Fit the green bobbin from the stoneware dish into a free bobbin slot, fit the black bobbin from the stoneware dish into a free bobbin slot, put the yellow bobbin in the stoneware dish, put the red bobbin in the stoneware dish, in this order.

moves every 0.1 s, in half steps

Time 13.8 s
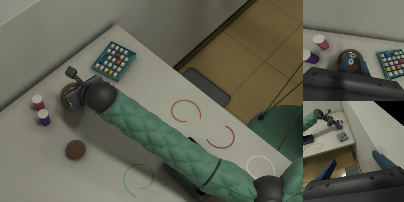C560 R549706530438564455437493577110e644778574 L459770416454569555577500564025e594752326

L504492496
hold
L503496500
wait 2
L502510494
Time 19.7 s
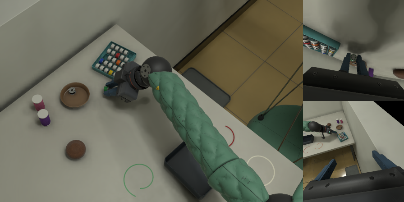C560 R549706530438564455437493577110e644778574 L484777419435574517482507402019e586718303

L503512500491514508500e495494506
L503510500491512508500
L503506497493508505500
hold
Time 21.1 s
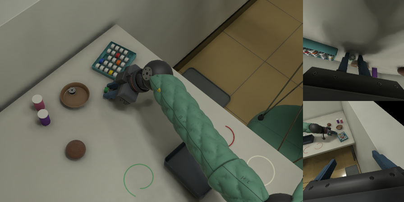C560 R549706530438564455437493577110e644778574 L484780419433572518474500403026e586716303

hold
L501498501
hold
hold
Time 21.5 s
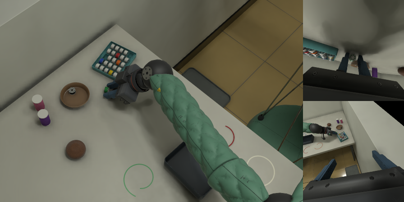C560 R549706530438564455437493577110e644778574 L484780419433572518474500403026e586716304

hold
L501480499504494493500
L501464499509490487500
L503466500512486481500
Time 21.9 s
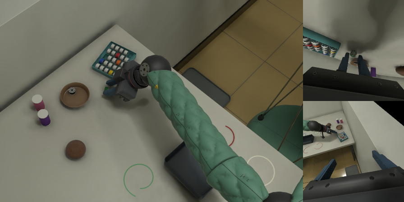C560 R549706530438564455437493577110e644778574 L484776419436575518478505402026e585715304

L503480497513484477500
L501486499514484475500e488490513
L501486499515482474500
L503488500517480472500
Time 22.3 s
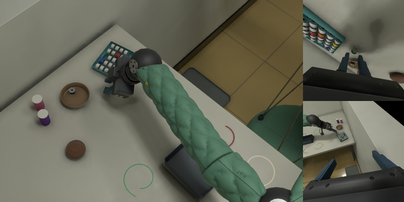C560 R549706530438564455437493577110e644778574 L484773419449584519493518402026e583713305

L503492500517480472500
L501492501515482474500
L501492501517480472500
L503494500517480472500
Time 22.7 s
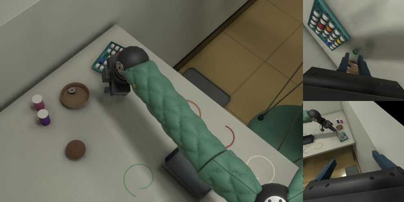C560 R549706530438564455437493577110e644778574 L484772420466591524516530406026e582714308

L503494500515482474500e491510522
L501494499515482474500
L500494500517480472500
L501496501517480472500
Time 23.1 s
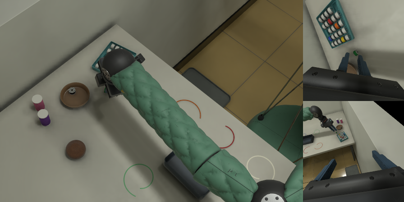C560 R549706530438564456437493577110e644778574 L484772420480593530534536413026e582717311

L503496500515482474500
L501494499515482474500e494514522
L503494500515480474500
L503494500515480474500
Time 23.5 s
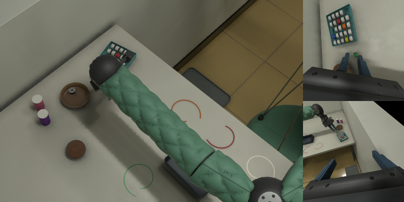C560 R549706530438564455437493577110e644778574 L484771420494592540554536424026e581720314

L503496500515482474500
L501496501517482472500
L501496501517482472500
L503496500517480472500e497516521
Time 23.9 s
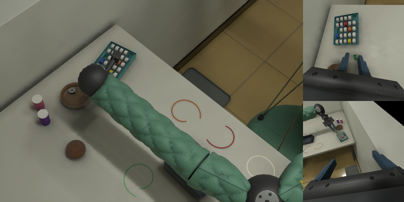C560 R549706530438564455437493577110e644778574 L484771420507586551571531437026e582724317

L501494499515480474500
L501494499515480474500
L503496500517480472500
L503496500518482473500
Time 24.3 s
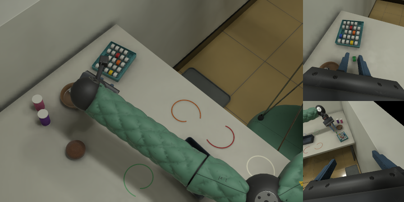C560 R549706530438564455437493577110e644778574 L484770420516575564587520454026e583728318

L501496501517482475500
L501498501515480474500
L503500500515482474500
L504502498514482475500
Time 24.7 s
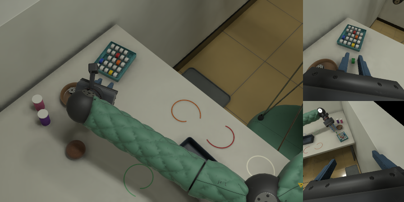C560 R549706530438564455437493577110e644778574 L484771421520565574594508467026e584733320

L504506498514484478500
L501504499508492488500
L501500499503498497500
L503496500
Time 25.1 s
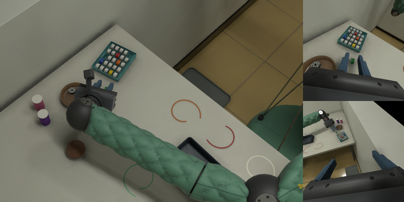C560 R549706530438564455437493577110e644778574 L484772421521557579597500474026e586737321

hold
hold
hold
L503504500500492500500e499500501
L503512503500486500500
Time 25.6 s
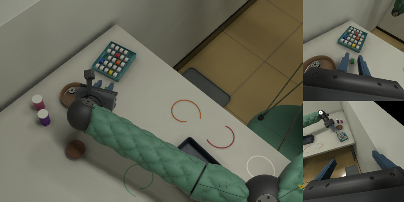C560 R549706530438564455437493577110e644778574 L484772421519558579597500477026e587737320

L504514501
L504510501
hold
L503498500
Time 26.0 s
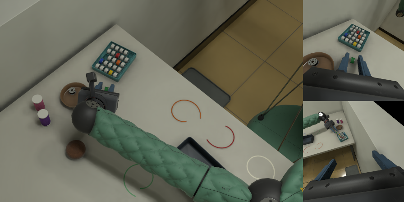C560 R549706530438564456437493577110e644778574 L484775421516558580598500480026e588738319

L503498500500500500482
hold
L501496499
hold
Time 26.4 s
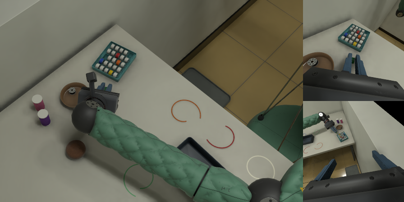C560 R549706530438564455437493577110e644778574 L484776421516558580598500480011e588738319

hold
hold
L503478500
L503460503
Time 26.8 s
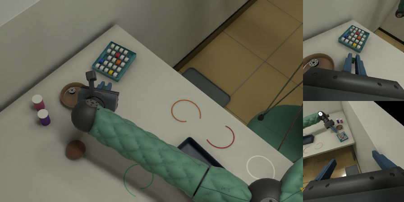C560 R549706530438564455437493577110e644778574 L484773422516558580598500480011e588738319

L502458515500504500500
L502466534500510500500
L501474559500518500500
L499482577500524500500
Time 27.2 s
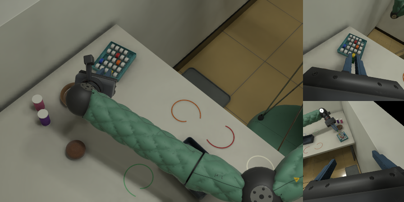C560 R549706530438565456437493577110e645778574 L484766431524557578596499471011e583734325

L497488588500526500500
L498496587500524500500e451472612
L500502578500522503500e457470606
L501504565500520503500
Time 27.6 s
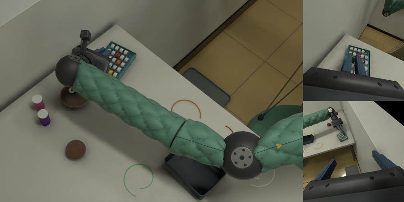C560 R549706530438565455437493577110e644778574 L483767450538557573589500454011e574729346

L501506538500512500500
R503496497 L502506513500504500500
hold
L503500497
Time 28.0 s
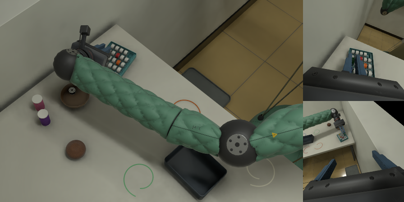C560 R549706530438565456437492577110e644778574 L482768453541557571587500451011e572728353

hold
L503496500
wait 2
R504496498
hold
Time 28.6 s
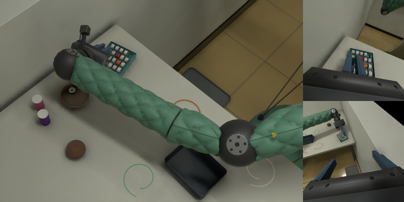C560 R549706530438564455437493577110e644778574 L482769453540557571587500451011e572728353

hold
L503496497
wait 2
L504498498
L503502497
L503504497
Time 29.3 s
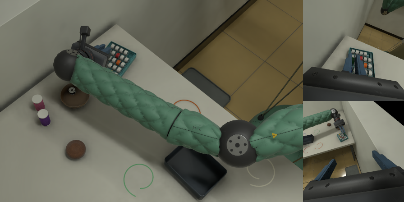C560 R549706530438564455437493577110e644778574 L482769453540557571587500451011e572728353

L503506497
L501506499
L503506500
L503506500
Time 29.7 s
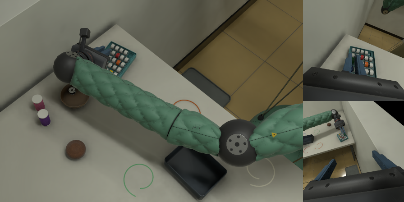C560 R549706530438564455437493577110e644778574 L482771453540557571587500451011e572729354

L504504498
L504502498
L504502498
L503502500
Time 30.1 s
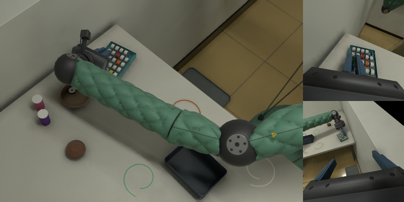C560 R549706530438564455437493577110e644778574 L482773453540557571587500451011e572730354

L503502500
L503502500
hold
hold
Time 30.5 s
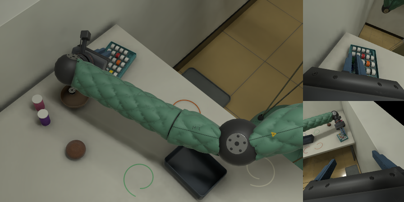C560 R549706530438564455437493577110e644778574 L482774453540557571587500451011e572730355

L503496497500500500504
hold
hold
hold
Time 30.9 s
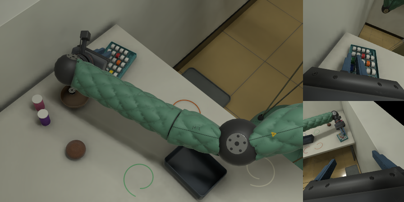C560 R549706530438564455437493577110e644778574 L482774453541557571587500451015e572730355

hold
hold
L501480496500498500500
L497466489500494500500
L484470473501482501500
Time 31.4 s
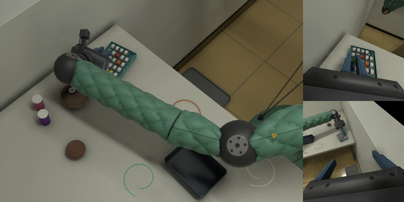C560 R549706530438564455437493577110e644778574 L482771452539557572588499452015e572729353

L471482458501470501500
L466488451500466500500
L466488451500466500500e512502460
L467490452503466500500e512504460
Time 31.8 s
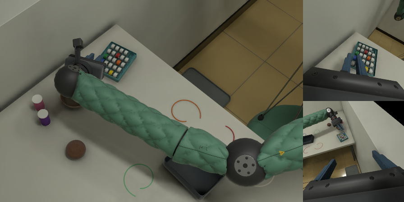C560 R549706530438564456437493577110e644778574 L475768443523558578596500472015e576731341

L466492454503466500500
L467496452501466501500
L467498452501466501506
L466502451500466500500
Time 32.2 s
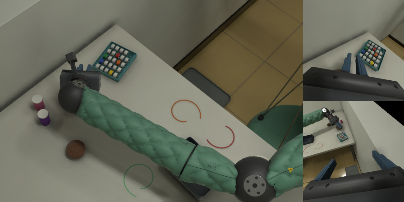C560 R549706530438564455437493577110e644778574 L466768432500557582600500500016e580733330

L465504452500466500509
L466506451501464501500
L470508455501466501500
L478510464500476500500
